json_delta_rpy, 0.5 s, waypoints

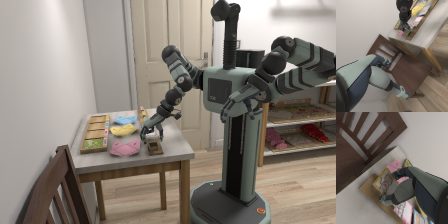R 542 -27 48, 0 0 -100, 86 -51 0, 53, tips 12 6 105, 20 73 105, 5 72 105, -8 34 52. L 436 305 202, -1 0 -100, -77 64 0, 81, tips 13 10 103, 18 -89 104, 3 -89 105, -11 -90 102. Base. Camera 1106 718 476, -63 -71 -31, -74 67 -3

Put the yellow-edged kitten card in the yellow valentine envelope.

{"right": {"position": {"x": -3.4, "y": -45.9, "z": 22.0}, "rotation": {"roll": -0.2, "pitch": 0.1, "yaw": 25.6}, "grip": 0.64, "thumb": {"thumb_x": 0.9, "thumb_y": 0.7, "thumb_z": 0.0}, "index": {"index_x": 0.0, "index_y": -1.0, "index_z": 0.0}, "middle": {"middle_x": 0.0, "middle_y": 0.5, "middle_z": 0.0}, "ring": {"ring_x": 0.0, "ring_y": 0.0, "ring_z": 1.0}}, "left": {"position": {"x": 0.0, "y": -0.6, "z": 0.2}}}
